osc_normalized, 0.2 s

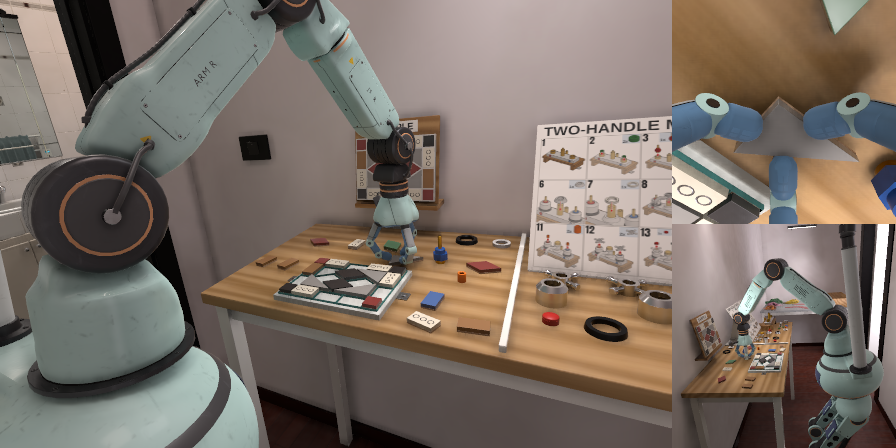R 482 -146 10, 1 0 -100, 30 -95 0, 28, tips 0 -22 132, 20 10 133, -19 10 132. Base. Camera -230 -426 348, 81 49 -30, 49 -87 -11

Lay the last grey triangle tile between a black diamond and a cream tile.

[-0.075, 0.088, 0.137, 0.000, 0.001, -0.033, 0.82, 0.000, 0.000, 0.000, 0.000, 0.000, 0.000, 0.000, 0.000, 0.000, 0.000, 0.000, 0.000]
